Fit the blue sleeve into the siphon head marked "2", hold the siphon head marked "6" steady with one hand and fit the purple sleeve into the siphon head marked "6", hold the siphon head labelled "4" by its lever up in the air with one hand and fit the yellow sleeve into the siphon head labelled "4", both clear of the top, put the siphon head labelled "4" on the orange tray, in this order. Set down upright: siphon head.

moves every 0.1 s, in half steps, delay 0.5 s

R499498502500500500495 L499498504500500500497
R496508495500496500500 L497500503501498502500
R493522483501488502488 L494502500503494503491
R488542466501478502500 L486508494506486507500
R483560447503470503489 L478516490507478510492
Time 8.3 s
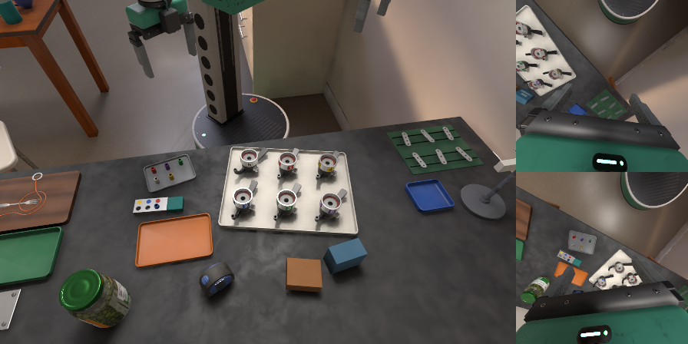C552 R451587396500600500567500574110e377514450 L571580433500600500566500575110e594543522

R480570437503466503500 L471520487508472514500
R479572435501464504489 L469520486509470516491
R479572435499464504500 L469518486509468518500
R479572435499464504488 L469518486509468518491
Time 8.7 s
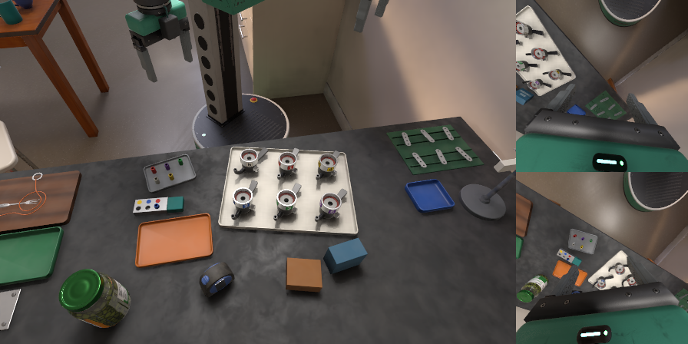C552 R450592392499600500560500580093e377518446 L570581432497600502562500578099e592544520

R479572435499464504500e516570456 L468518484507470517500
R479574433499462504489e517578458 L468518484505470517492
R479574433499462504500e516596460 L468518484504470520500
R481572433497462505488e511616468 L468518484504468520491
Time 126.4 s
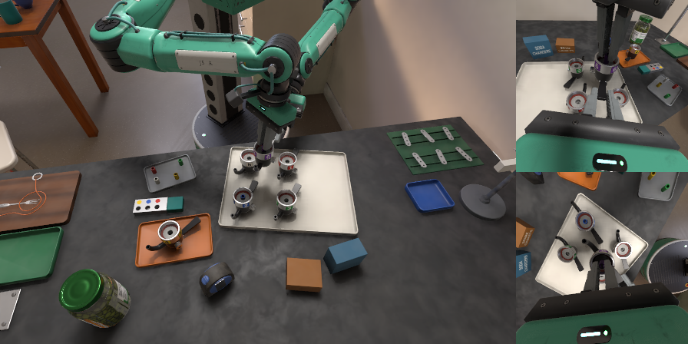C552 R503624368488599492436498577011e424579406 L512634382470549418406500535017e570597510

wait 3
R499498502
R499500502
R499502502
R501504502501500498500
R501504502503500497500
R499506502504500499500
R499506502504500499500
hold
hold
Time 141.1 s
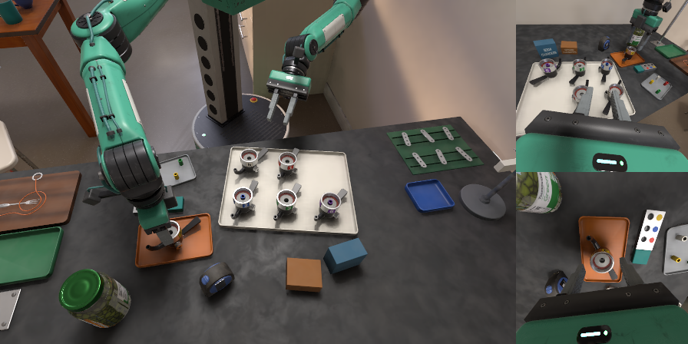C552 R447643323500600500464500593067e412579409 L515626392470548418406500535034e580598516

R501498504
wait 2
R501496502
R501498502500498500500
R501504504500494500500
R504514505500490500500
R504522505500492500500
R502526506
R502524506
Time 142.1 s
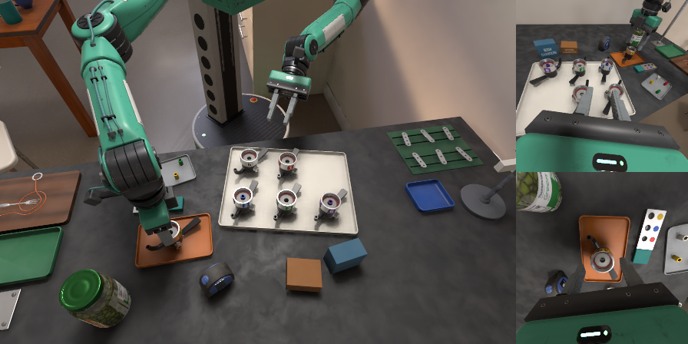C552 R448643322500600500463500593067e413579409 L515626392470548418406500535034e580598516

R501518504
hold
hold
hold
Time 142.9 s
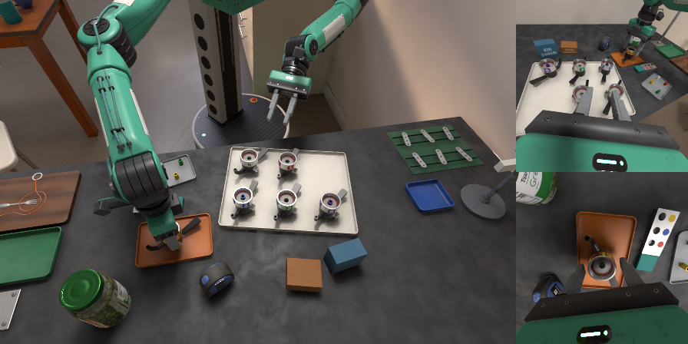C552 R448650323500600500459500591067e414582409 L515626392470548418406500535034e580598516

R501498502500500500490
R501498504500500500490
hold
hold
hold
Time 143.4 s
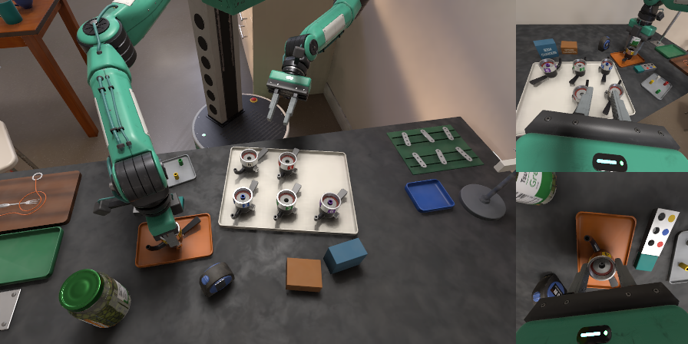C552 R448650323500600500459500591049e414582409 L515626392470548418406500535034e580598516

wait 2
R499480502
R501460504500498500500
R507440510500494500500e494476500
R521428521500488500500
R543426540500482500500
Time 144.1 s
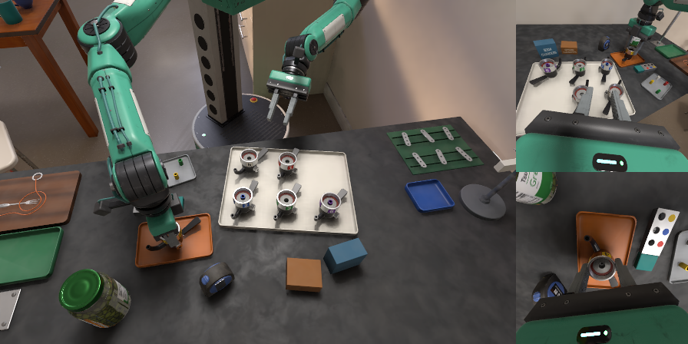C552 R448650323500600500459500591049e414582409 L515626392470548418406500535034e580598516

R566436556500480500500
R577450565500478500500
R583464572500478500500
R586478575500478500500
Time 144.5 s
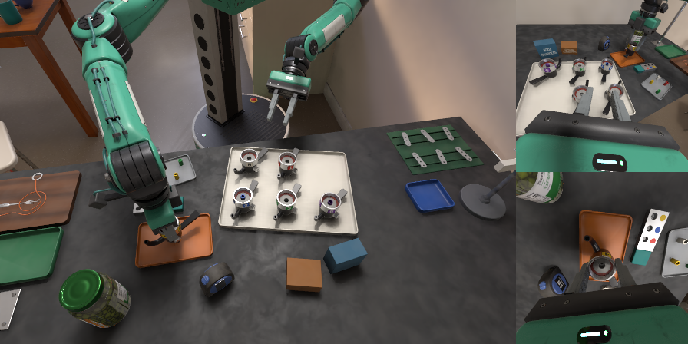C552 R450640325500600500455500589049e411577409 L515626392470548418406500535034e580598516

R586490575501478498500
R588496574501480498500e526506490
R589498576502480499500e532504489
R589498576500478500500
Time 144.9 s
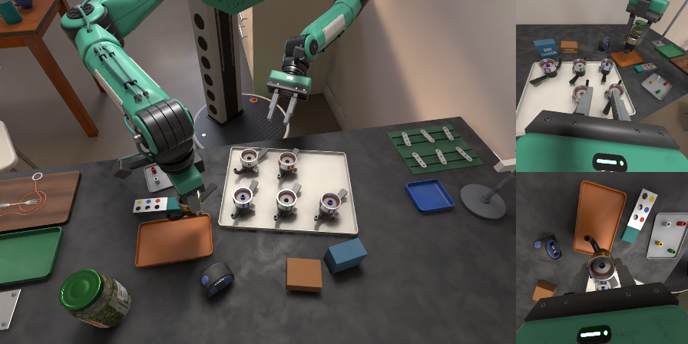C552 R466629337499600499441500581049e408575410 L515626392470548418406500535034e580598516

R586498575500480500500
R578498567500482500500
R564498556502484499500
R545498539502490499500
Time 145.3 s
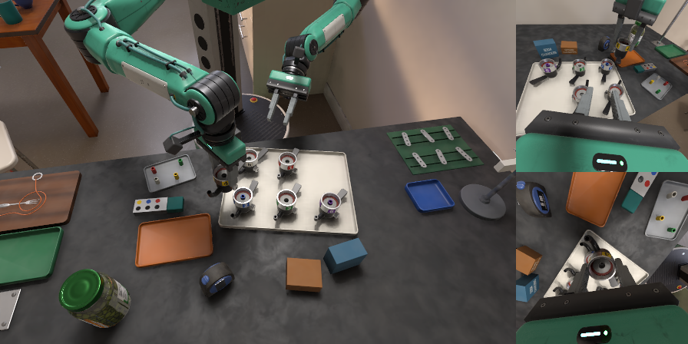C552 R487629354500600500428500569049e412576409 L515627392470548418406500535034e580598516

R528498525499494498500
R515498515
R504498507500498500500
hold
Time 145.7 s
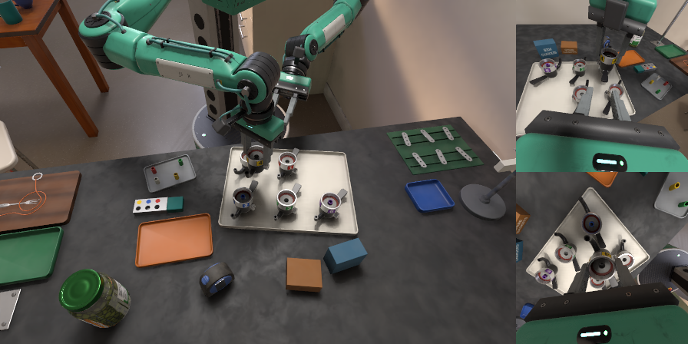C552 R502629365499600500420500560049e419578407 L515626392470548418406500535034e580598516

hold
hold
L504506491
L507516479500498500500
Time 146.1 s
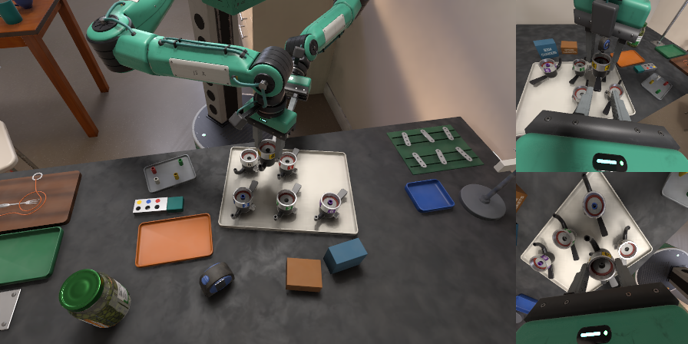C552 R506629368500600500418500558049e422579406 L515626392470548418406500535034e580598516

L501520475
L495520476
L494516481
L494512485
L495508489
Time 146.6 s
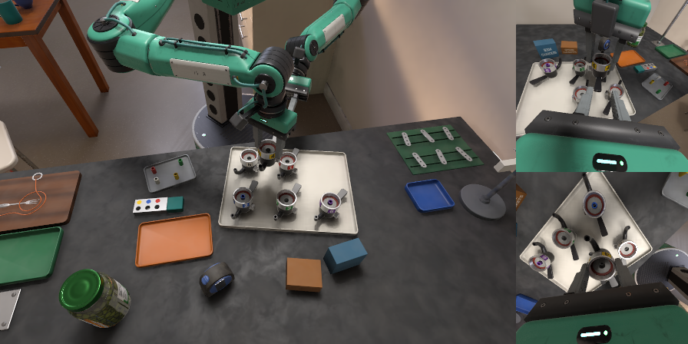C552 R506629368500600500418500558049e422579406 L516628389470548418406500534034e579598515

L493506492
L497502497
hold
hold
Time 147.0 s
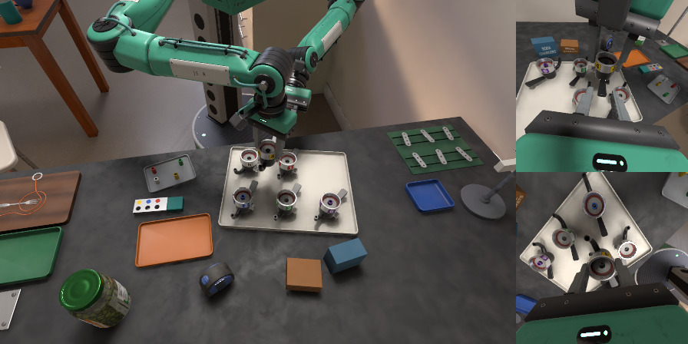C552 R506629368500600500418500558049e422579406 L515633384470548417406500534034e573598512

L499496504500500500466
hold
hold
hold
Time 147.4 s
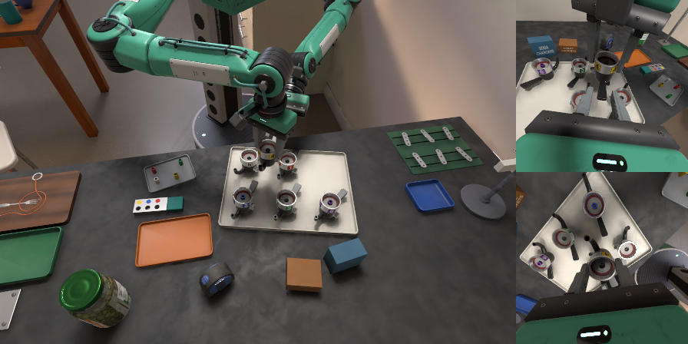C552 R506629368500600500418500558049e422579406 L514634383470548417406500534034e571598511

L501498502
hold
hold
R499496504500500500517
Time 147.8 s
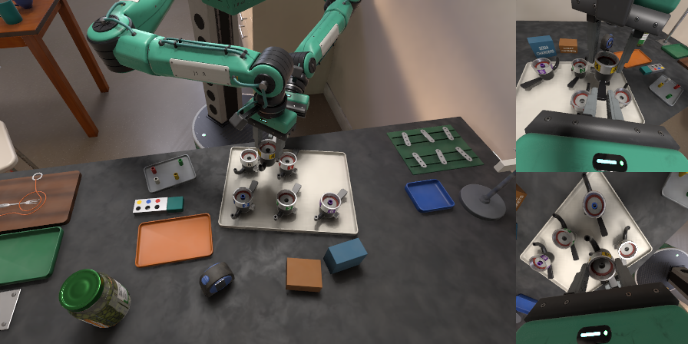C552 R506629368500600500418500558049e422579406 L514634383470548418406500534017e571598511

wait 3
R501494502
R501478502
R499458502500500500485
R488442503498500501500
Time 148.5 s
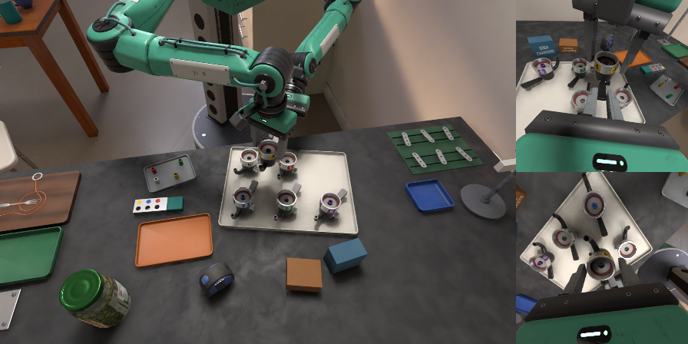C552 R506629368500600500418500558066e422579406 L514634382470548418406500534017e571598511

R474436503496500501476
R442442502497500503500
R413452502497500503500
R392468502497500503500
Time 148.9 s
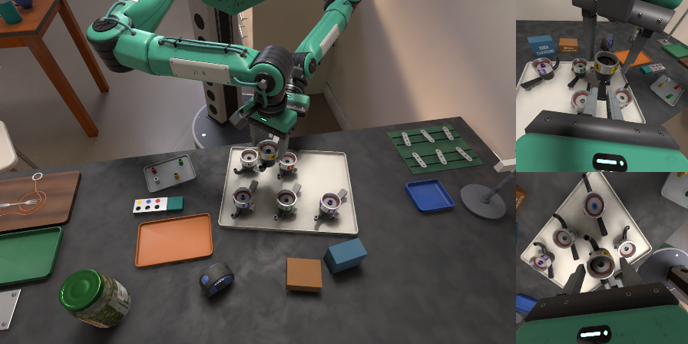C552 R506626368500600500418500558063e422578406 L514634382470548418406500534017e571598511

R388480503497500503500
R387490504497500503500
R388498503497500503500
R390514503497500503500
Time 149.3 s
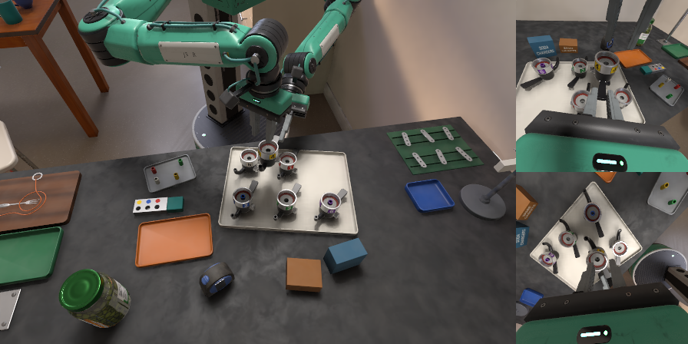C552 R497614368499600498418500558028e412573408 L514634382470548418406500534017e571598511

R397532503497500503500
R409556503497500503500
R424576503497500503500
R442590502497500503500
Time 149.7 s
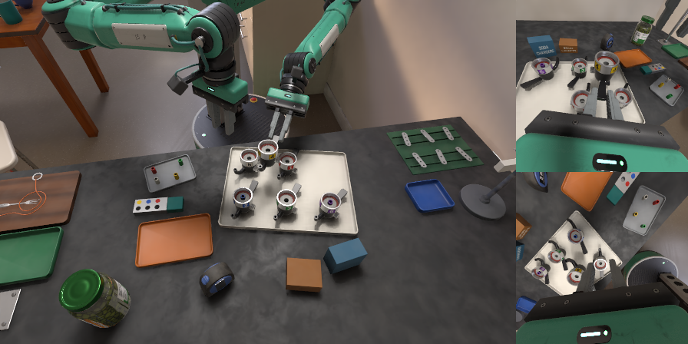C552 R470611369497600495418500558028e392567418 L514634382470548418406500534017e571598511

R455598503495500504500
R464596504
R470590505496500501500
R480572502
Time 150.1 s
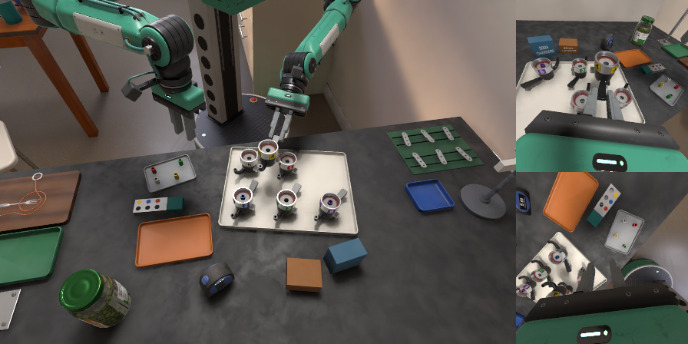C552 R453620369495600493418500558028e379561428 L514634383470548418406500534017e571598511

R492552502498500501500
R499534504
R501522504
R499508502
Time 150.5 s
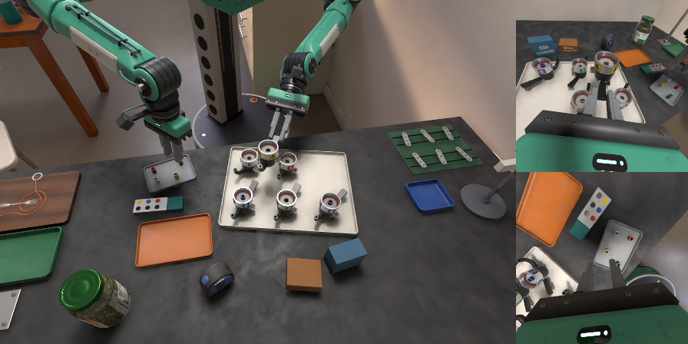C552 R443641369493599490418500558028e377559430 L514634382470548418406500534017e571598511

R499500502
hold
hold
hold
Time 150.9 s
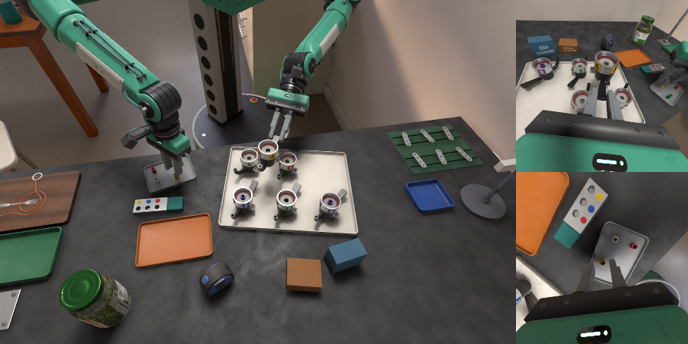C552 R441653369492599489418500558028e379561428 L514634382470548418406500534017e571598511

R501504502
R499510504
R499512504
R501508504
R501504502
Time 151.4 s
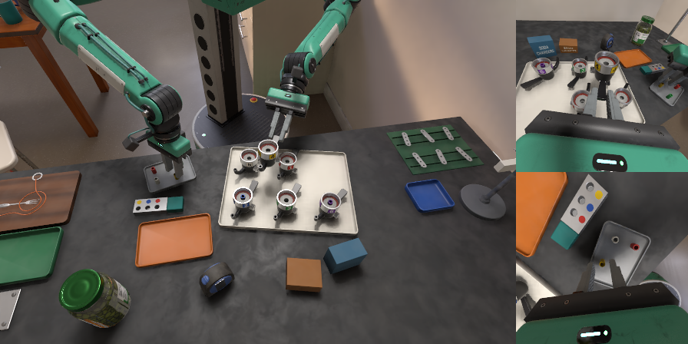C552 R441653369492599489418500558028e379561428 L514634382470548418406500534017e571598511

hold
hold
R501496504498500501472
hold
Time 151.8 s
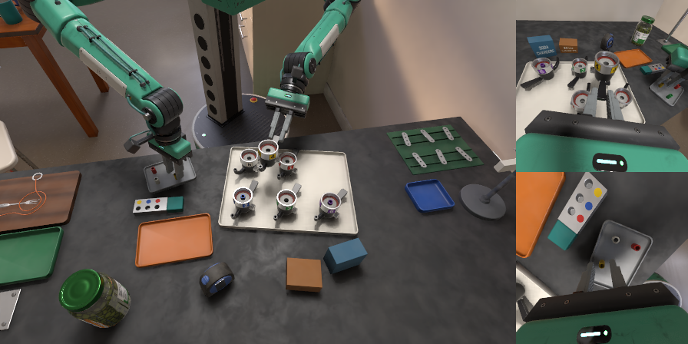C552 R441656370492599489418500558028e379562428 L514634382470548418406500534017e571598511

hold
R499498502
hold
hold
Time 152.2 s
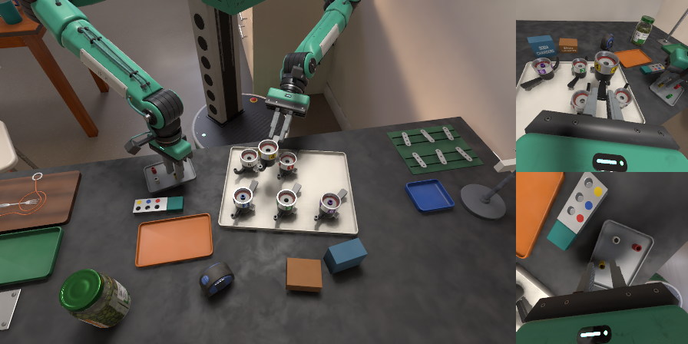C552 R441656370492599488418500558023e379562427 L514634382470548418406500534017e571598511

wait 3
R499500502
hold
hold
R504476501
R515454502
R544440502 L499496504
R571438502
R586442502
